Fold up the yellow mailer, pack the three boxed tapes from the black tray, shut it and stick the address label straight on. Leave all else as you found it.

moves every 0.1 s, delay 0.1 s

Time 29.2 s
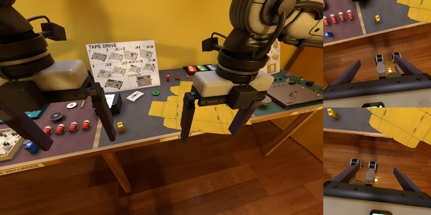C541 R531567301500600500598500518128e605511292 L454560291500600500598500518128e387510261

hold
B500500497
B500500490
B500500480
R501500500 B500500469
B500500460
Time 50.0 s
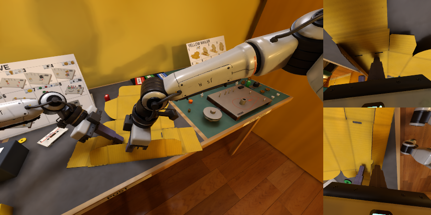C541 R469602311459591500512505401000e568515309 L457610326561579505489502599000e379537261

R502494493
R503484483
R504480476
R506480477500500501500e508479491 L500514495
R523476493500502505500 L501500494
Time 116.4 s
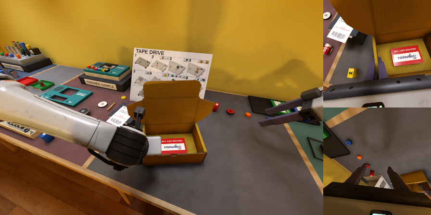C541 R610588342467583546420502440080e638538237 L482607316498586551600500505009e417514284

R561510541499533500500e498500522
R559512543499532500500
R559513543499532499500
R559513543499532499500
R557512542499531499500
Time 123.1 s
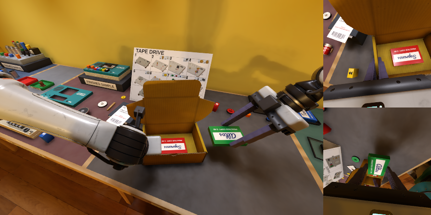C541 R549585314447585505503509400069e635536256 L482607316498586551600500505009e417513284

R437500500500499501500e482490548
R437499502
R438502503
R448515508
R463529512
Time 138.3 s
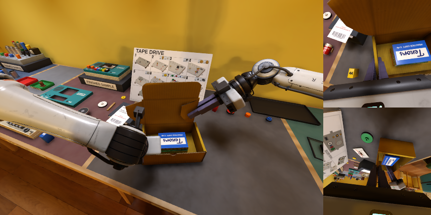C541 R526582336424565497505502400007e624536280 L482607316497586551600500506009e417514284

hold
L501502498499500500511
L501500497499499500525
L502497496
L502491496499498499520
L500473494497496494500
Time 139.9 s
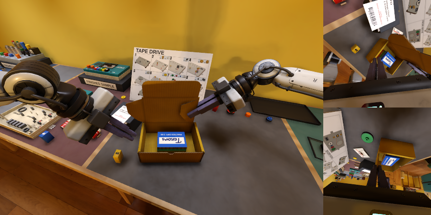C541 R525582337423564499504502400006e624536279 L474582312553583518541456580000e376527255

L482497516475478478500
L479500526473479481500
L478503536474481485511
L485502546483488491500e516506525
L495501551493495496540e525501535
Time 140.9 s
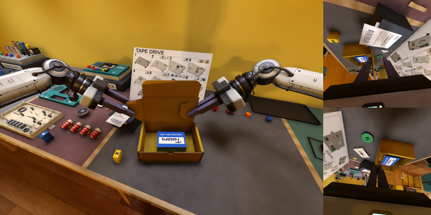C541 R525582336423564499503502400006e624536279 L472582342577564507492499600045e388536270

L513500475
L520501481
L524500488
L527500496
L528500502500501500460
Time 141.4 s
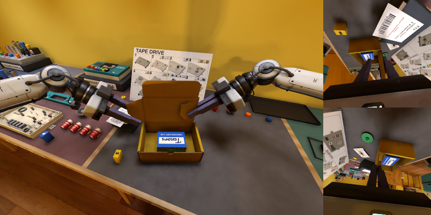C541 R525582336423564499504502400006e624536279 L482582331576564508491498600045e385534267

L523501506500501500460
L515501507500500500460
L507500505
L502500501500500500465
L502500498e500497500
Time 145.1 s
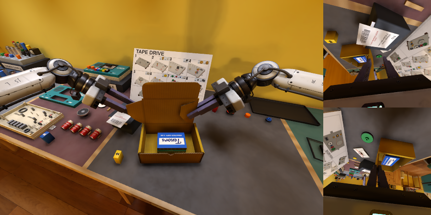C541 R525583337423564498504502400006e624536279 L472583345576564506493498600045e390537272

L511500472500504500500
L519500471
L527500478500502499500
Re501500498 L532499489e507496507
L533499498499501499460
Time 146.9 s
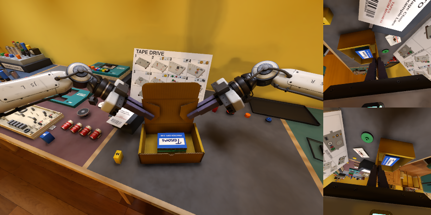C541 R524583336423564498505502400006e623536280 L490583335577564502499498600007e392536273

L456472512499499506500
L477460518499500510503
L495454521500500512500e527460516
L507452520501499512494
L520454515503498511500
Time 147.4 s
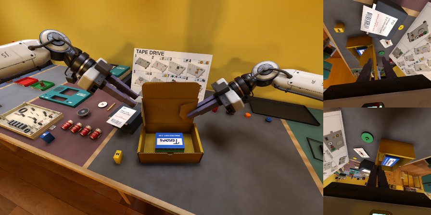C541 R525583337423564499503502400006e624536279 L476564344566575503498498600032e399520276

L532460509505498509500
L543472505506498506500
L551484502505498504500
L555491500503499503500
L552495497502499502500
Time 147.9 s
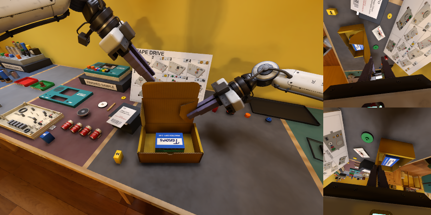C541 R525583337423564499503502400006e624536279 L498548347555583511496490599032e419508282

L532499487500500501500
L510502478498501502500e498491495
L500507475496501502500
L500513475494501503511
R500500502 L500522482493502505500
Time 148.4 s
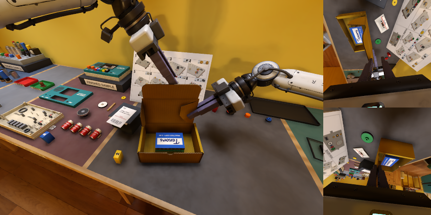C541 R525583336423564499504503400006e624536279 L509548339552585509496491600031e422504281

L501530488493502505522
L501533492495501505500
L500531495498501505509
L500525496500501505500
L500520499500501505500
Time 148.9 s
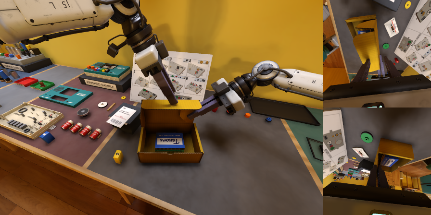C541 R525583336424565498505503400006e624536279 L510561333544590501498500600052e424507283

L500514501
hold
hold
hold
hold
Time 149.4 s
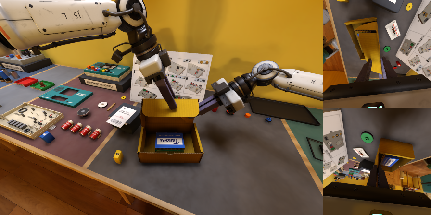C541 R525583336423564498504502400006e624536279 L510565333541591501498500600041e425508284

hold
R498500501500504500534 L500503501500500501500
R500499500500506500539 L500504501500501501500
R518497499500505500500 L500504501500501501500
R536496501499502500522 L499503502500501501500
R539503511496499502500 L499503502
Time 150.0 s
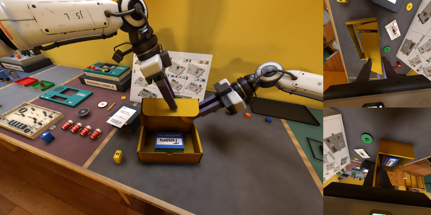C541 R528583336423564503499503400029e627536275 L510565333540591500499500600041e426508284

R528514520494497503468 L499504501501501501500
R507525520492496504500 L499507493502501503500
R488531515491496504491 L498511484504500504500
R473533507491496502500 L498514480505499503500e486488491
R465532500492496501495 L498517479506499501500
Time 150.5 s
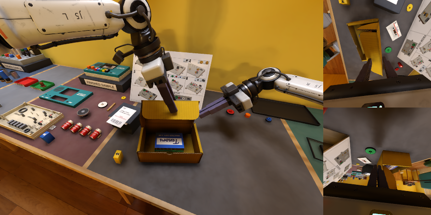C541 R538591344420559491504491401002e621541282 L510567329537593503500497600041e425506283

R462528494495498501500e480509521 L498520480508499501500
R464524491497499501500 L499522483509499501500
R478514493 L499522485510498501500
R493505496 L499521488510498501500
L499514493507499500500
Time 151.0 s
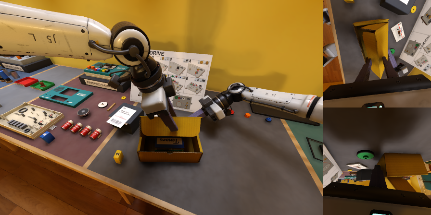C541 R520605341419556482509481402000e612546292 L510576318535591521497479598042e418497276

L499506498502500500500
L499503501
hold
L499504501501500501500
L498510499506499501500
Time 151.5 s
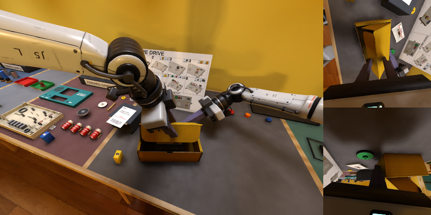C541 R520605341419556483509482402000e612546292 L510578316535590524496475597041e418496275

L497516496511498501500
L498518495511498501500e515481491
L498518496507498501503e516487495
L499516497
L499514498498500500500
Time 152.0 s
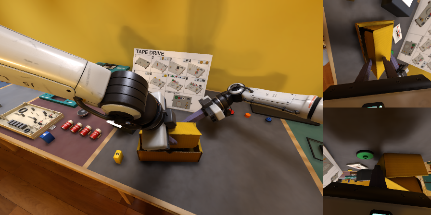C541 R520605341419556483508482402000e612546292 L509585313534586539494460592042e424489272

L500509499490502500500
L501504496482503500533
L501503489482503499500
L501504484486503499500
L500505487492502500500
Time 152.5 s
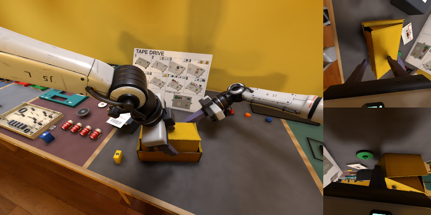C541 R520605341419556482509482402000e612546291 L509588309536592518497482598080e419499277

L500507494
L500511497
L500514497
L500517499
L500517500
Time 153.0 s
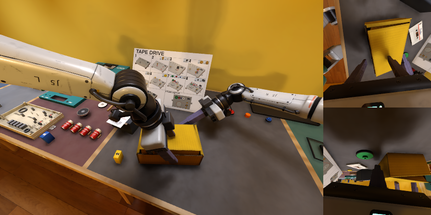C541 R520605341419556482509482402000e612546292 L509592306536592513499486599080e419500278

L500511500
hold
hold
R519489500502500498500 L491481503506501503489
R538477499505500497500 L480459508515501506476e494461472
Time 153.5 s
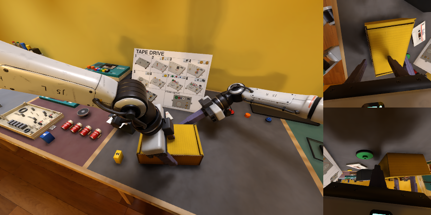C541 R520605341419556482509482402000e612546292 L509596307536592514499485599079e420501279

R544470495509498495500 L466457516522502507500
R542471494513494492500 L452472523525503507468
R532475491519486491500 L443487524523504504500
R523480486524478491500 L441496519521506503493
R512486484526473492500 L440500516520507502500e436531473
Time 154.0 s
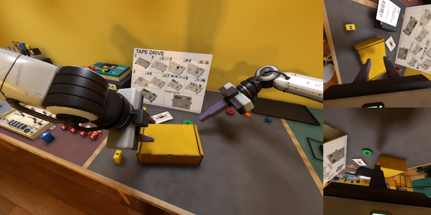C541 R542590338429570489522507403000e625537278 L484580317528581551508445583040e401488258

R504492484527471492500 L440500516521507502493
R499495485527470493500 L439500517521506503500
R498495485527470493500 L443501516520506503496
R498495485527471493500 L454511513516505502500
R497495485527471493500 L467521508511503502500e475552470
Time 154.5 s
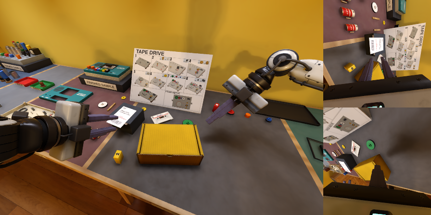C541 R544586330444583494567541438000e627535274 L455580324534560572519420557029e374509239

R497494486526470494500 L482521505506501502500e486539485
R497495487524472494500 L493516502e495523496
R498497492515483496500 L499509500
L500503500
hold
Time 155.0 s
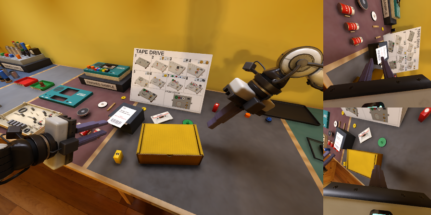C541 R542583323454588508588547499000e630534269 L446589326535553577522415548029e366527231

hold
L506507511500501500500e503507514
L511513520500502500495e506513525
L510511519e506511522
L507503514500500499490e505505515
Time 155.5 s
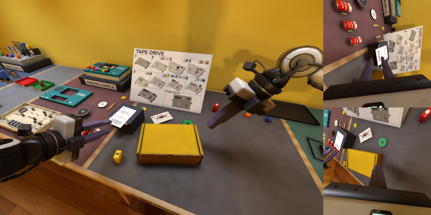C541 R542583323453588508588547499000e630534269 L448592331536553577523415548029e368530237

L505499512e505504512
L505500511500500500500
L503500506
L502499502
hold
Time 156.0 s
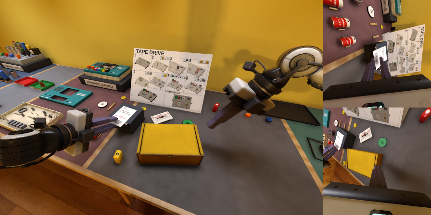C541 R542583323453588508588547499000e630534269 L451592337536553577523415548019e370531243

L500500500500500500480
hold
hold
hold
hold
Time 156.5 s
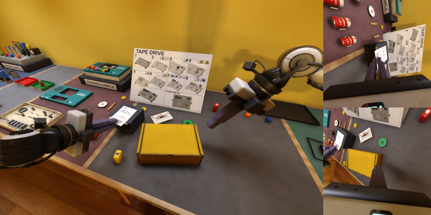C541 R542583323453588508588547499000e630534269 L451592337536553577522415548002e370531243

hold
hold
hold
hold
L499503500
L499498500e500497500
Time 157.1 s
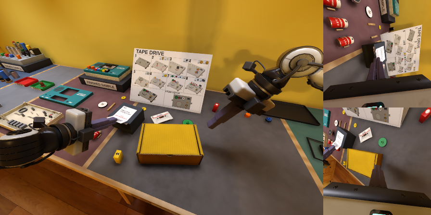C541 R542583323453588508588547499000e630534269 L451591337537551578522414546000e370532243

L499488499e499496496
Re500498499 L498479496
L497477492
L495478490
L494480488
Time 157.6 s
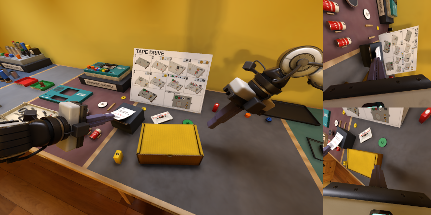C541 R542583323453588508588547499000e630534269 L451583335536553577523415548000e369528239

L493482486
L492483484
L493485485
L496491491
hold
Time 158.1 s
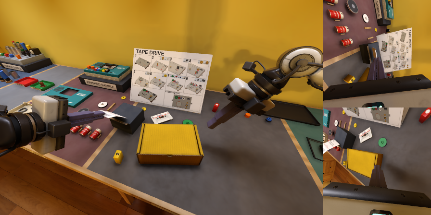C541 R542583323453588507588547499000e630534269 L447573327536553577523415548000e366526227

hold
L521498499497496501500
L542495497494492501500
L550494496493491502500e533466566
L548494495493491502500e544462563
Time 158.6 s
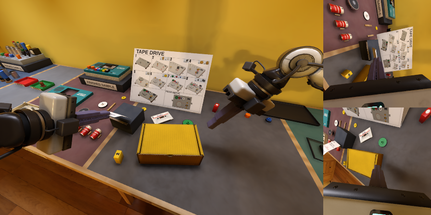C541 R542583323453588508588547499000e630534269 L455571326531557576520418553000e370521238

L547494496494491502500
L548495496494491501500
L549495495493491501500
L548495495493491501500e565475533
L548495495493492502500
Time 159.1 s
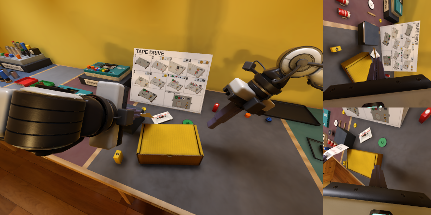C541 R542583323454588508588547499000e630534269 L482568324515568572512426567000e399504269

L548495494494492502500
L542499493494493501500
L533504494495494500500
L518508496
L506509497500500500500
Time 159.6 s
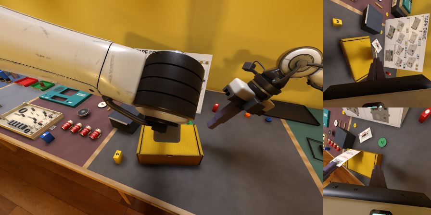C541 R542583323453588507588547499000e630534269 L507568320502577564502436576000e433498280

L501506499
L500503500
hold
hold
L500505500
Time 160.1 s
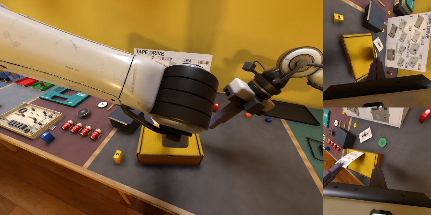C541 R542583323453588507588547499000e630534269 L507570320502576565503435576000e433499280

L500511499
L500514495
L499514491
L499514491
R497500500499500500500 L500514491
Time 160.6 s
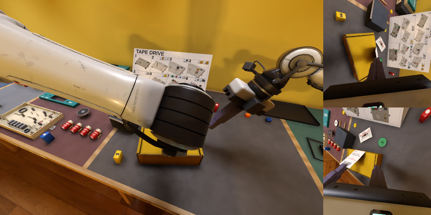C541 R542583323453588507588547499000e630534269 L507577318503576565503435576000e435501282

R481502501495498500500 L500514491
R465504502490497500500 L499514491
R458504503488497500500 L499515493
R457504502488498500500 L500515493e508503501
R458505501490498501500e467495535 L500515492
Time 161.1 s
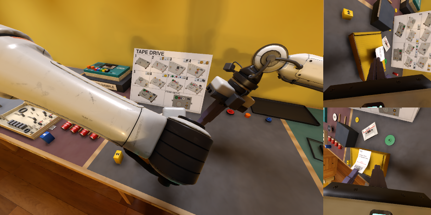C541 R529584324454588494589546496000e621533283 L507584313503576565503435576000e437504283

R458508501493498501500e469496529 L500514494
R459511502e472502524 L500509496
R463515501499500500500e474505520
R477517497
R493518494 L500499499499499500510
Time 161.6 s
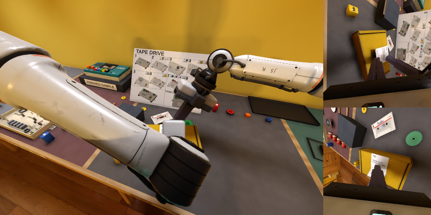C541 R507589324454587482589546493000e603532299 L507589311502576565503435576000e440505284

R500510495
R501505497 L500500500500500500500
L500500500
hold
hold
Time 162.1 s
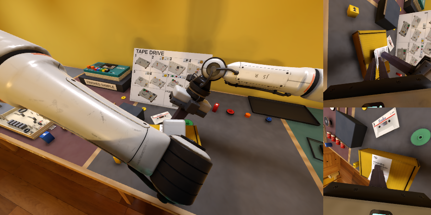C541 R504593323453587484588546493000e603534299 L507589311502576564502436576010e440505284

L500500500500500500510
hold
L500499499
L499494493
L499490488
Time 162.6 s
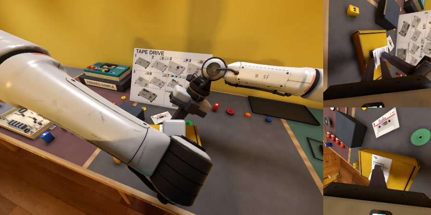C541 R504593323453587484588546493000e603534299 L507588310502576564502436576020e440504284

L499489486
R501503499 L500491489499500500494
R501497503 L501499507494500500500
R502490509 L501508525490500501500
R501491516 L500515523492500501500
